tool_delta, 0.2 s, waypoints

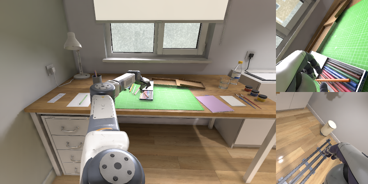R 572 170 -25, 0 100 0, 96 0 29, 96, tips 15 -12 123, 21 106 124, 4 106 125, -13 107 122, -28 104 102. L 51 415 891, 1 94 34, -61 27 -74, 12, tips 17 -27 106, 18 -64 106, 7 -44 73, -10 -40 65, -21 -39 59. Base. Head 73 26. Camera 470, 0 43 90, 100 0 0

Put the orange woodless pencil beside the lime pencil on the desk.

R500500500 L500497505498488516497t500498500i500502500m500500501r500501501l500500501 B500500500
